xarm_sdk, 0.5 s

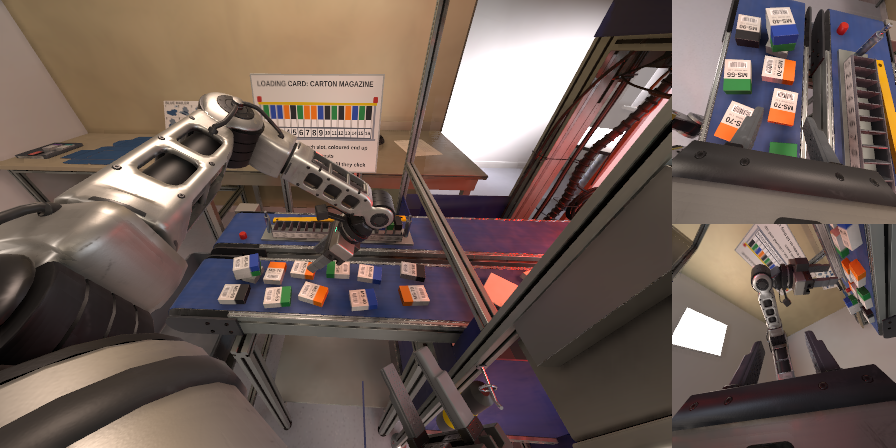R 252 43 1055, 47 84 26, -24 40 -88, 57. L 396 320 962, -30 57 -76, 89 46 0, 56. Base. Head 36 38. Camera 110 51 1372, 64 46 -62, 59 -81 0
right.set_servo_cartesian([252.5, 43.5, 1054.6, -73.8, 23.2, -22.6])
right.set_gripper_position(441)
left.set_servo_cartesian([396.5, 320.0, 961.9, -179.8, -40.3, 117.2])
left.set_gripper_position(433)
base.move(0.0, 0.0, 0.0)
head.move(36.0, 37.9)

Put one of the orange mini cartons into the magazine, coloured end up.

right.set_servo_cartesian([252.3, 43.4, 1054.5, -73.8, 23.2, -22.6])
left.set_servo_cartesian([395.0, 322.2, 951.7, -179.6, -40.2, 117.0])
base.move(-0.2, 0.0, 0.0)
head.move(35.9, 37.9)
